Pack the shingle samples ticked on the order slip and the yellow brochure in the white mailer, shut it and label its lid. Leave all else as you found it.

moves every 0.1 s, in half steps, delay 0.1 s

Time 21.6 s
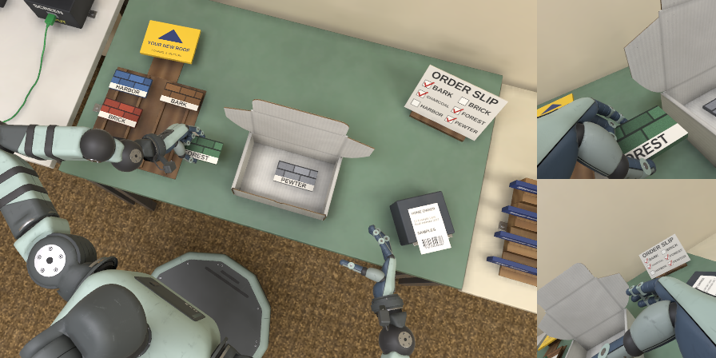C576 R547742274427513567569507572081t513490603i518589604m503590605r489590602e537743157 L454769337551585484470500405035t513493604i512428605m505463553r492464548e359719329

L604492480
L604498478
L604500478e634492519
L604502478
L604504478
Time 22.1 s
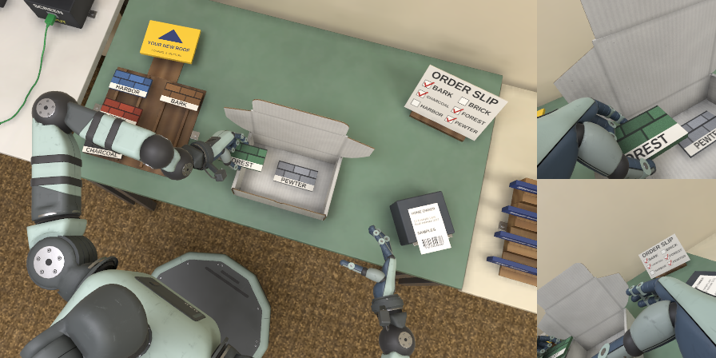C576 R547743273427513567569507572081t513490603i518589604m503590605r489590602e537743157 L484767331551585484470500404035t513493604i512428605m505462553r492464548e394714339

L601504480
L599504480e603506482
L584502482
L561500487
L536500492
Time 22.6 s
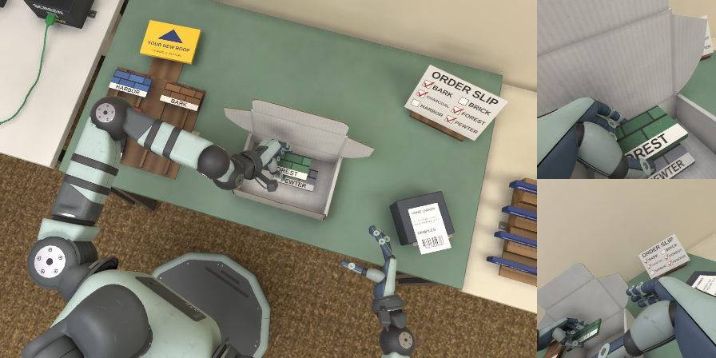C576 R547743273427513567569507572081t513490603i518589604m503590605r489590602e537743157 L511769326550585484470500405035t513493604i512428605m505462553r492464548e421714335

L513500496t500482498i502518498m500500499r500499499
L500498497
hold
hold
L497498500
